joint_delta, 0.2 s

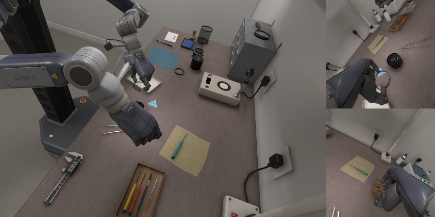R joints 59 78 -74 80 65 -66 31, 609 -342 162, 2 15 -99, 99 -17 0, 13, tips 17 28 106, 18 67 108, 7 44 74, -10 41 66, -22 39 59. L joints 12 59 -77 92 33 -75 45, 493 -69 71, 1 0 -100, -88 48 -1, 32, tips 15 -15 110, 15 -79 112, 6 -44 65, -10 -42 58, -21 -41 52. Torso joints 539. Camera 685 -605 596, -8 65 -75, 94 30 16

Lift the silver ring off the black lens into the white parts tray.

R500500500500499501500499t500500500i500500500m500500499r500500499l500500500 L550483480545486488512485t500497500i500503499m500500501r500500500l500500501
